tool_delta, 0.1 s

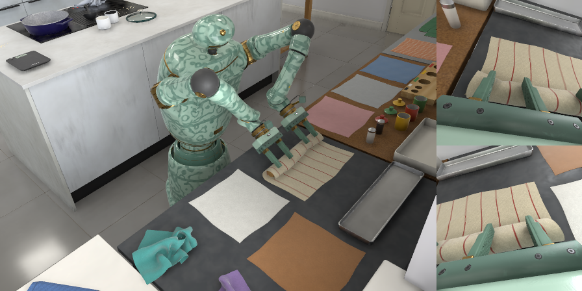R 191 906 1110, 59 58 -57, -69 0 -72, 60. L 315 905 1246, 59 57 -56, -69 0 -73, 50. Base. Camera 1734, -4 60 80, 100 6 0

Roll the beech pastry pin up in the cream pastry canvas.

R502501510500500500500 L501499510500500500510 B500500500
